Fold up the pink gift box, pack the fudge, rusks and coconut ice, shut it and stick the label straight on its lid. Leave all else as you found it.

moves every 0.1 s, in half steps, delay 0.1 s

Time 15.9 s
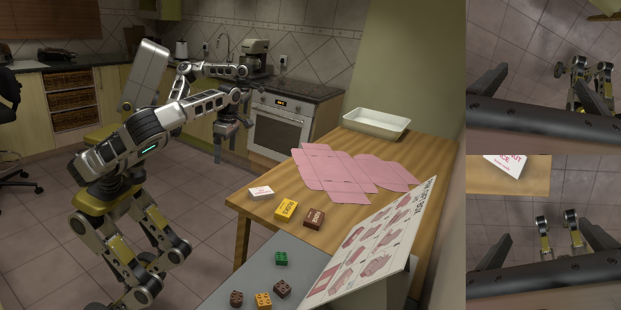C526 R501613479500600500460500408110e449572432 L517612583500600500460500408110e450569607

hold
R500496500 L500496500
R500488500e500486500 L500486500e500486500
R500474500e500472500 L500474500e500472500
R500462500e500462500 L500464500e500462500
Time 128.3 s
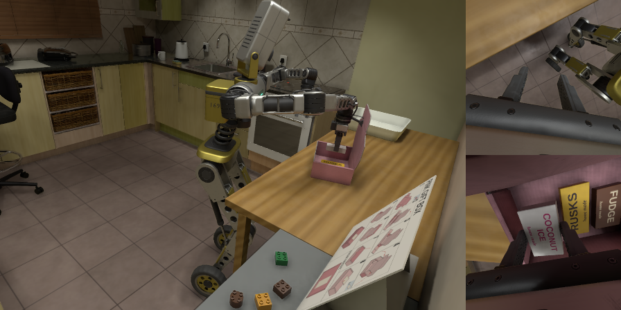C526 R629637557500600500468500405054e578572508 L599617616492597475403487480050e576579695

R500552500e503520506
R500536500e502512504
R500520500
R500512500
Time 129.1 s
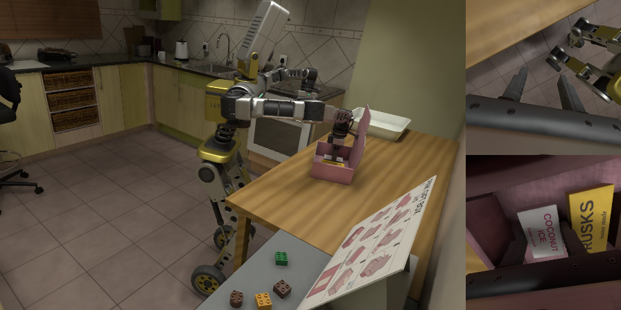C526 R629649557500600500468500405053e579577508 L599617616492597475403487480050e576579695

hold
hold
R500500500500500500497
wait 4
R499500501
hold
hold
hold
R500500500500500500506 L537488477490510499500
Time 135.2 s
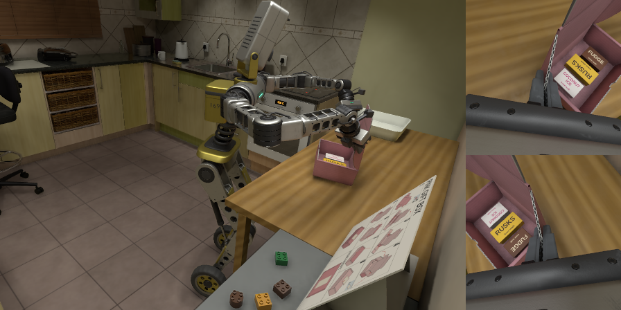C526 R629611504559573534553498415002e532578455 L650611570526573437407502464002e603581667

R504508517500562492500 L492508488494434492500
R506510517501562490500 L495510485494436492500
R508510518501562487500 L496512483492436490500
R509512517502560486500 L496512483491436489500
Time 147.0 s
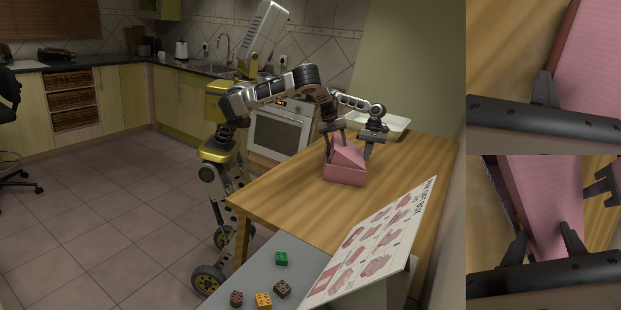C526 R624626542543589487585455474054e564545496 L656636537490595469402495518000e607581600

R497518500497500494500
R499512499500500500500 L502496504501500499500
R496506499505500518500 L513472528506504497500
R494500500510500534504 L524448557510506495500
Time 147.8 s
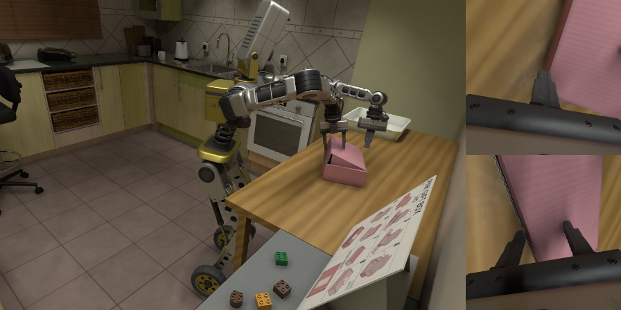C526 R622627543522597493593477472064e566550494 L661626553493597477402498522000e611572614

R490520505507500528500 L488484602511506497500e500470600
R494522503508500529500 L476492600513508495520e493468599
R496522502508500527500 L465496598513508495500e486474598
R499522501505500521500 L462498589511506497500e481480589
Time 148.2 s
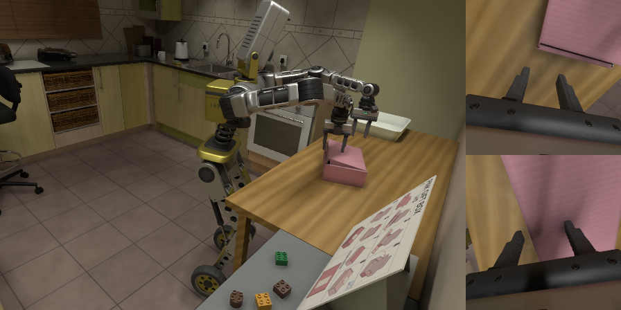C526 R620630543501600500596499471067e570556494 L658622576496599486404500526050e611565636

R500516500503500514500 L474500555507504498500
R500508500503500508500 L492500517
L500502500
L501502499501500501500
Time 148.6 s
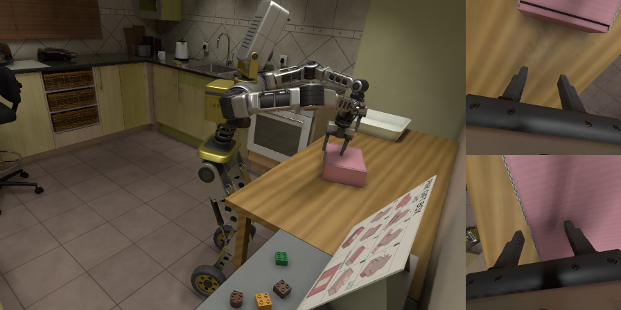C526 R620632543490599503595510471067e572561496 L653622588498600491404501529050e608562649

hold
hold
R484466488 L460498520497488503500
R462432473e466454463 L417494543495476506500
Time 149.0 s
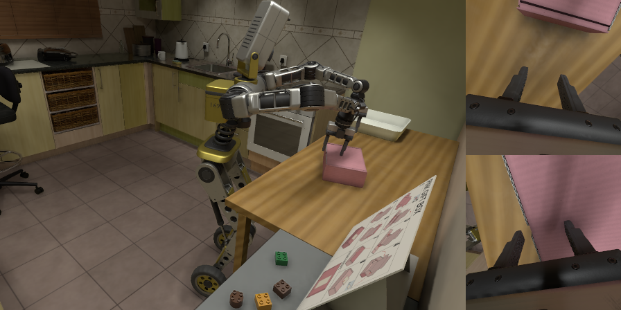C526 R620632543490599503595510471067e572561496 L653622588498600492404500529050e609563648

R436440455503506500500e445452433 L399488554492472506500
R415472439506514500496e427466411 L399488551492474509500
R409488428508524497500 L402490548492474509500
R406490428511530494492 L402490551492472509500
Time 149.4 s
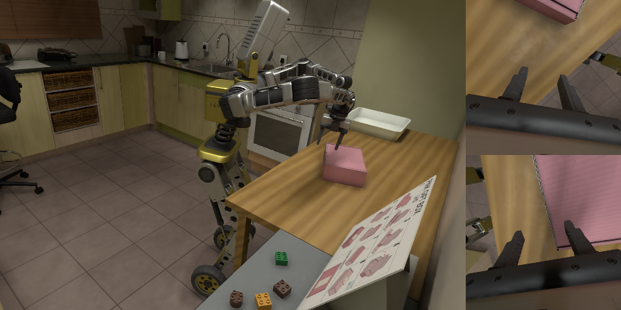C526 R607622534491599506594511467067e561552483 L634620598495599486401497511050e600562668

R403488431513530495500 L400490553492472509500e433518582
R403490431513532495495 L399490551493472510500
R405490429511532494500 L399490551495474509500
R406490428511532494496 L407490548493476507500
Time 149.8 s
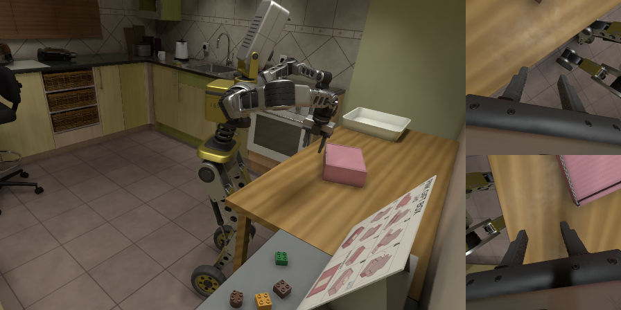C526 R587619518498599516584510447054e535553462 L612618610493598479401491491050e585566687

R406490428513532495500 L443494529496484504500
R411492435511530497500 L479498511
R446498459507518498500
R482500487
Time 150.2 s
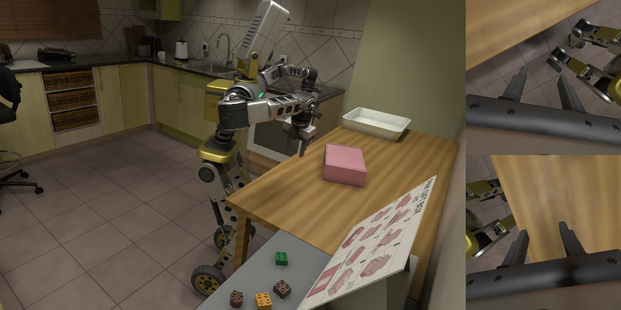C526 R565617502508596525569513429050e498571451 L599617616493597475403488480050e574573695

hold
hold
hold
hold
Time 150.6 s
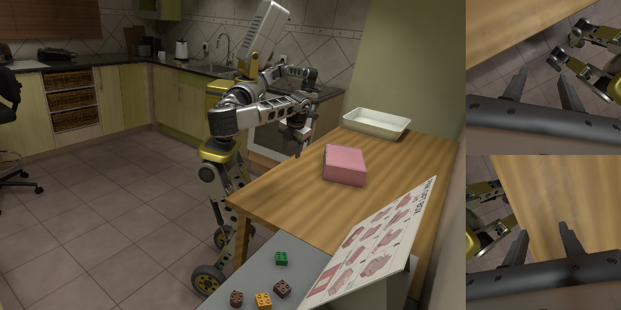C526 R564617502508596525569513429050e499571451 L600617616493597476403488480050e574573695

R500500497
R500498497
hold
hold
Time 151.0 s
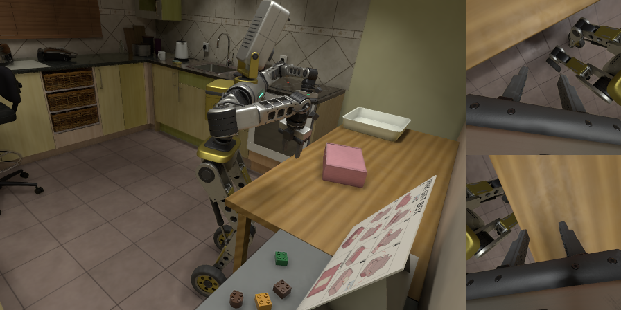C526 R564617501508597525569513429050e498571451 L599617616493597476403488480050e574573695

hold
B499500498
B496500491
B491500481
L499500499 B485500470
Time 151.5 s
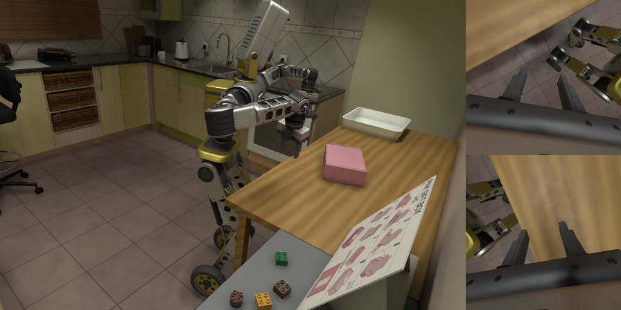C526 R562617501508597525567513427050e496571451 L599617615492597476403487481050e575573695

R497500500 B480501461
L499500499 B477501452
R499500499 B473501444
B470502437
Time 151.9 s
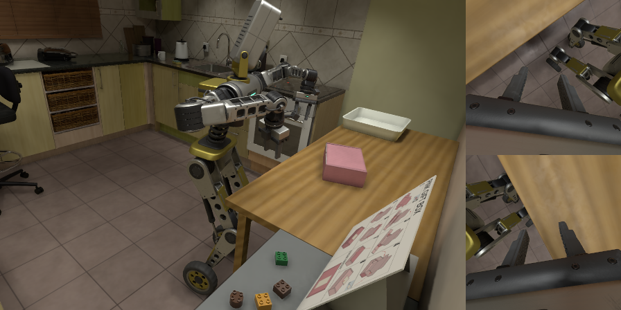C526 R542617498511597524558513419050e474571456 L594617606489597477401488494050e580573689

R497500500 B467502432
L500500500 B465502427
B463503424
B462503421
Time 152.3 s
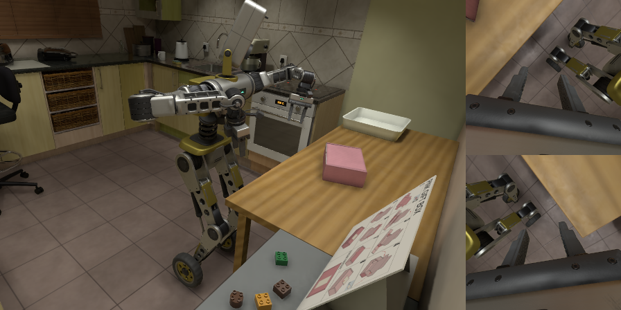C526 R506617499517596520536513408050e426571478 L582617592484597480402488518050e590573675

R500500500499502501500 B462503420
R500500500 B462503421
R500500500500500500500 B463503424
B465502427
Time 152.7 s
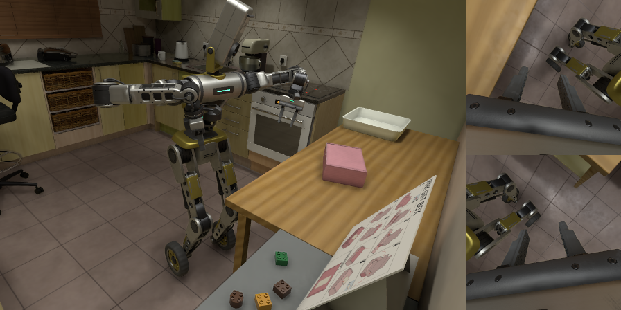C526 R475617508520597516515513402050e397571500 L570617582480597484408488538050e594572663

B467502431
B469502436
B473502443
R503500500 B477501451
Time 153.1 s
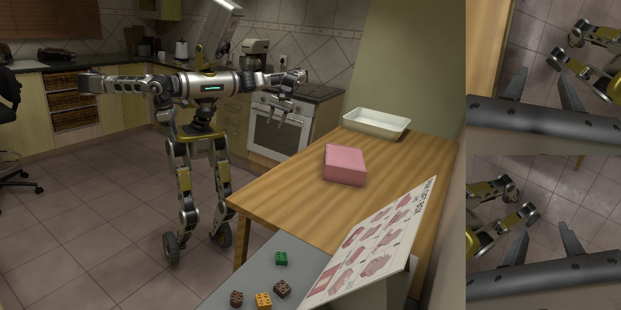C526 R448617523524597511495513401050e368571532 L555617576477597488418488556050e596572650

B481501459
B485500469
L501500501 B489500479
B494500489
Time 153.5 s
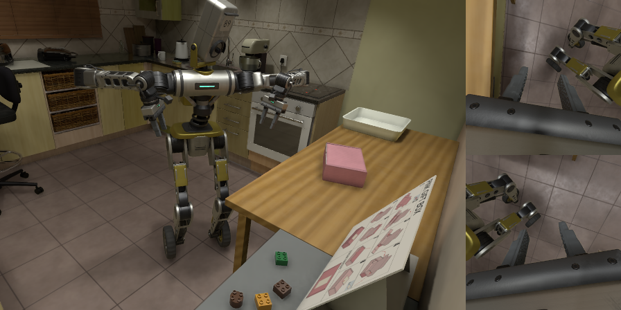C526 R434617533525597509484513402050e355571553 L547617573476597491425488565050e596573641

R503500500 L503500500 B500500494
B507500491
B513500482
B519499471
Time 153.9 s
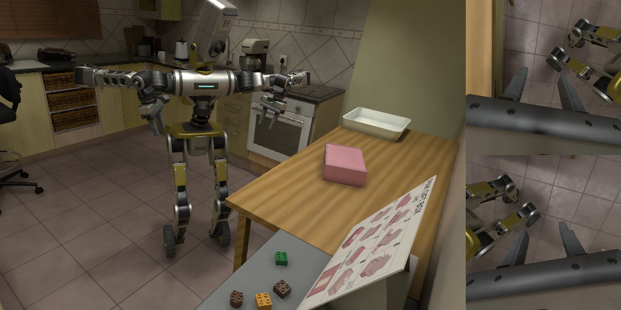C526 R432617533525597508481513403050e353571557 L546617570476597492427488568050e596573638

R499500499 L499500499 B525499461
B531499452
B537498445
B541497438
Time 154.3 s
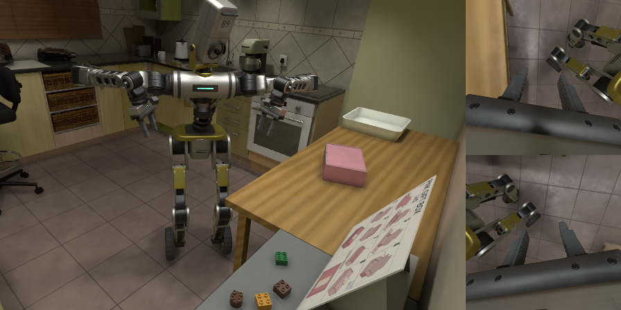C526 R424617526525597505469513406050e349571560 L542617549475597495436488576050e600573613

R499502499 B544497432
L499500499 B547497427
R499500501 B550497424
B552496421
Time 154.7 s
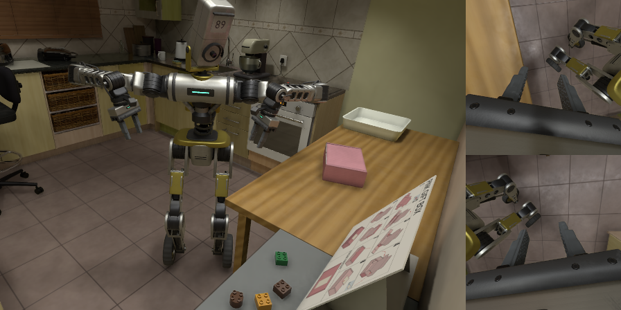C526 R406617517526597498447513416050e341571568 L526617510474597501457488589050e597573554

B552496420
B552496421
B550496423
B548497426
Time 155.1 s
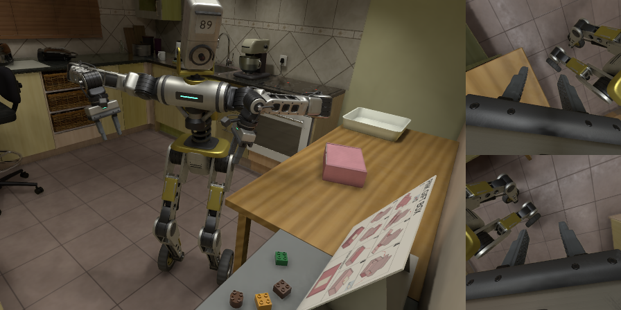C526 R389617512525597493430513429050e337571575 L505617480475597507476487596050e586573514

L499500501 B546497430
B543497435
B538498441
B533499449
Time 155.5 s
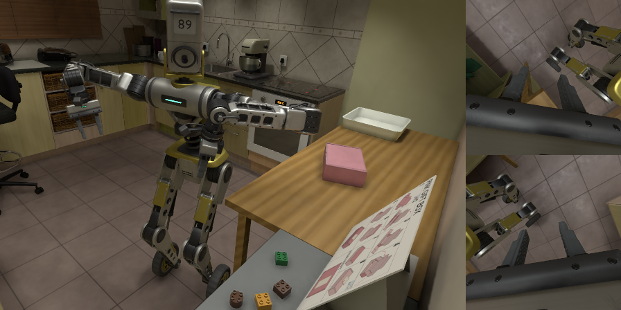C526 R372617511523597488417513445050e334571584 L479617456477597512497487599050e564573471

R501500501 B528499457
B522499466
R500500500 L501500501 B516499476
B509500486
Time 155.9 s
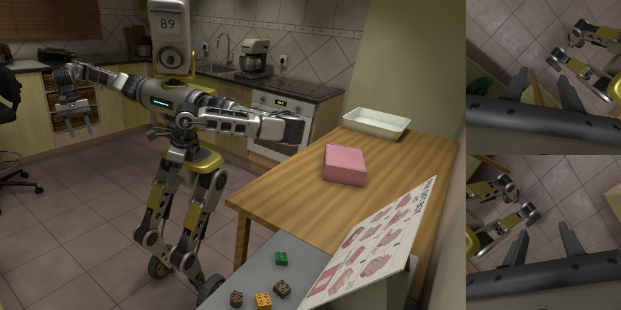C526 R362617512522597485411513456050e333571590 L461617445479597514509487599050e545573447

R501500499
R501500499 L503498500
hold
L500500500
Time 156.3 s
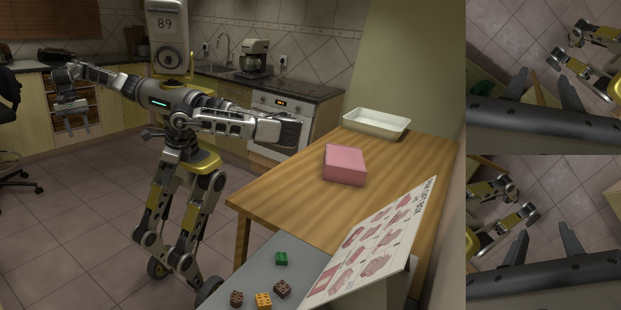C526 R361617513521597485410513457050e333571591 L459617443479597514511488599050e542573443

hold
hold
L508500456490492493500
L517500410478484488500
L519500393468478484500
